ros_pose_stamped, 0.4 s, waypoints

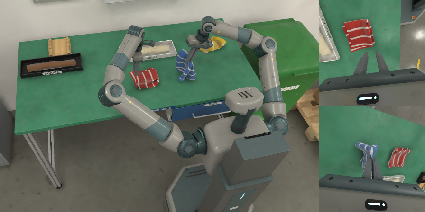R 582 73 996, 0 29 -96, 0 96 29, 4. L 549 387 1010, 0 0 -100, -100 0 0, 29. Base. Camera -574 588 2195, 58 -18 -80, -24 -97 5
right_pose: {position: {x: 0.5823, y: 0.0729, z: 0.9955}, orientation: {x: -0.001, y: 0.989, z: 0.146, w: 0.002}}
right_gripper: {position: 0.0037}
left_pose: {position: {x: 0.5486, y: 0.3869, z: 1.0097}, orientation: {x: -0.706, y: 0.708, z: -0.001, w: 0.002}}
left_gripper: {position: 0.0295}
base: {forward: 0.0000, left: 0.0000, turn_left: 0.000}

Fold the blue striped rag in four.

right_pose: {position: {x: 0.5806, y: 0.1001, z: 1.0175}, orientation: {x: -0.001, y: 0.971, z: 0.238, w: 0.000}}
right_gripper: {position: 0.0050}
left_pose: {position: {x: 0.5486, y: 0.3879, z: 1.0094}, orientation: {x: -0.706, y: 0.708, z: -0.006, w: 0.006}}
base: {forward: 0.0000, left: 0.0008, turn_left: 0.000}
